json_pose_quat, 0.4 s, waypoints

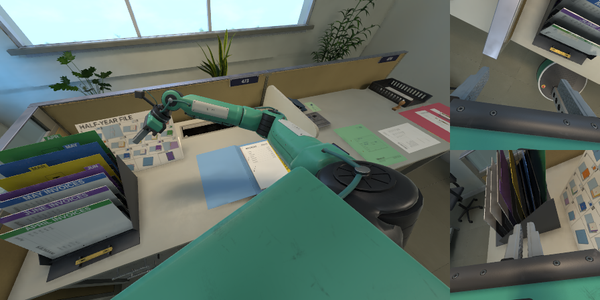R 637 13 305, 7 83 -55, 94 -24 -25, 8. L 481 538 433, 0 0 -100, 0 -100 0, 110. Base. Head -34 50. Camera 119 -42 720, 53 -36 -77, -56 -83 0
{"right": {"position": [0.637, 0.013, 0.305], "rotation": [0.371, -0.729, -0.492, -0.298], "gripper": 0.008}, "left": {"position": [0.481, 0.538, 0.433], "rotation": [0.000, 1.000, 0.000, -0.001], "gripper": 0.110}, "base": [0.000, 0.000, 0.000], "head": [-0.593, 0.872]}

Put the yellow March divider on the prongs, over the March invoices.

{"right": {"position": [0.635, 0.091, 0.281], "rotation": [0.366, -0.716, -0.518, -0.293], "gripper": 0.009}, "left": {"rotation": [0.000, 1.000, 0.001, -0.001]}}
